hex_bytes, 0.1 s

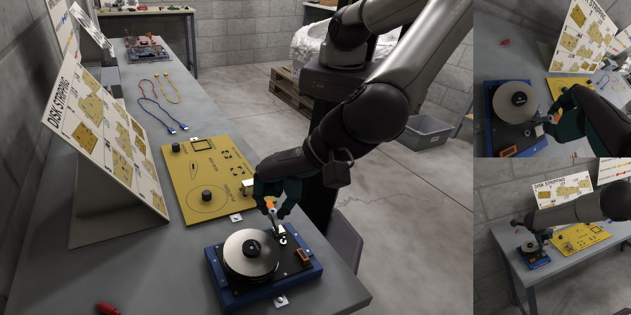R 71 363 364, 0 100 0, -92 0 40, 4, tips 15 34 124, 16 60 125, 7 45 63, -10 42 56, -22 42 51. Base. Camera 451, 1 56 83, 100 -2 0

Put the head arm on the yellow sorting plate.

7708F87FB800800800FF4800800800800800800800800800800800800800800800800800800
